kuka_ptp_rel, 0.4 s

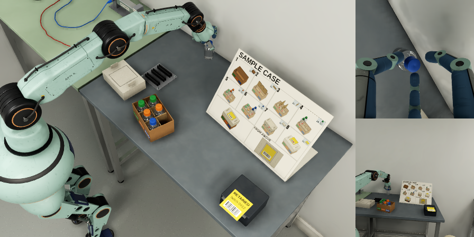R joints 1 62 36 8 45 45, 810 8 97, 50 9 -86, 57 -78 25, 42, tips 0 -29 147, 25 14 147, -25 14 146. Torso joints 287. Base. Camera -41 -926 1217, 35 48 -80, 80 -60 -1

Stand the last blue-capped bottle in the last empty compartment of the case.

PTP_REL {A1 -0.02, A2 0.38, A3 0.68, A4 0.14, A5 -1.06, A6 -0.20}
GRIP(42.0)
